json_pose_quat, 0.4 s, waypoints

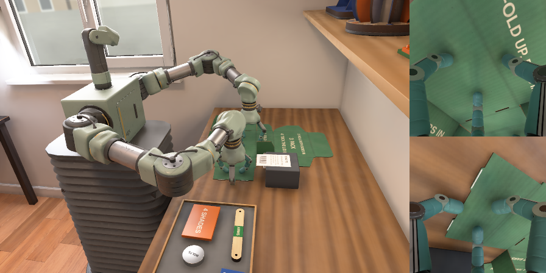R 499 -63 5, 0 17 -98, -2 98 17, 44, tips 0 -31 132, 26 15 133, -26 15 133. L 543 197 17, -1 0 -100, 100 0 -1, 80, tips 0 48 146, 42 -24 146, -42 -24 146. Base. Camera 596 -933 622, -19 87 -46, 98 18 -7
{"right": {"position": [0.499, -0.063, 0.005], "rotation": [0.001, 0.008, -0.996, -0.087], "gripper": 0.044, "thumb": [0.000, -0.031, 0.132], "index": [0.026, 0.015, 0.133], "middle": [-0.026, 0.015, 0.133]}, "left": {"position": [0.543, 0.197, 0.017], "rotation": [0.002, -0.706, -0.708, 0.002], "gripper": 0.080, "thumb": [0.000, 0.048, 0.146], "index": [0.042, -0.024, 0.146], "middle": [-0.042, -0.024, 0.146]}, "base": [0.000, 0.000, 0.000]}

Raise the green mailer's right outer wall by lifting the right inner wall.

{"right": {"position": [0.500, -0.057, 0.010], "rotation": [-0.001, 0.007, -0.981, -0.195], "gripper": 0.043, "thumb": [0.000, -0.030, 0.133]}, "left": {"position": [0.540, 0.198, 0.000], "rotation": [-0.003, -0.708, -0.707, -0.003], "gripper": 0.077, "index": [0.034, -0.020, 0.147], "middle": [-0.043, -0.032, 0.148]}, "base": [0.000, 0.001, 0.001]}
